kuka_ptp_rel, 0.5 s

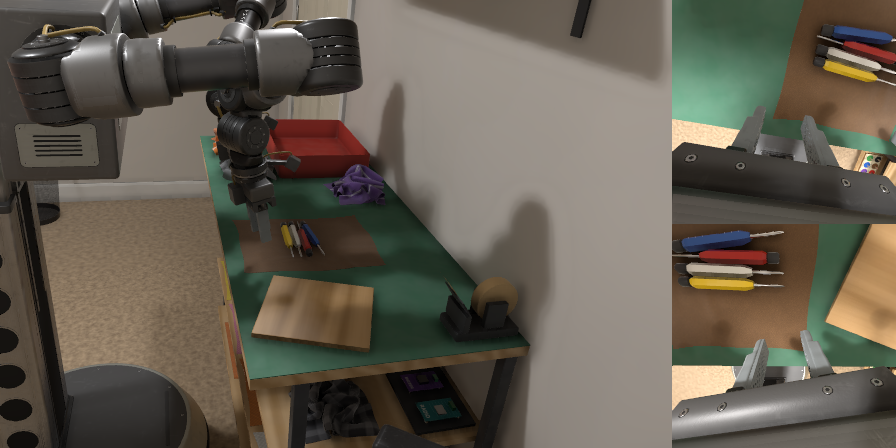R joints 100 11 -115 135 -71 -18 18, 385 -118 77, 18 2 -98, 21 -98 2, 41. L joints 107 1 -119 132 -63 -13 35, 380 76 91, 19 -1 -98, -2 -100 0, 46. Torso joints 674. Base. Camera 212 -1134 608, 28 85 -44, 96 -27 8

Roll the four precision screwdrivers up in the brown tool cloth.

R: PTP_REL {A1 1.15, A2 -2.45, A3 -4.00, A4 3.96, A5 0.26, A6 -3.61, A7 18.27}
L: PTP_REL {A1 -2.38, A2 -2.65, A3 -1.32, A4 -0.90, A5 -0.56, A6 -3.28, A7 1.91}
L: GRIP(39.9)
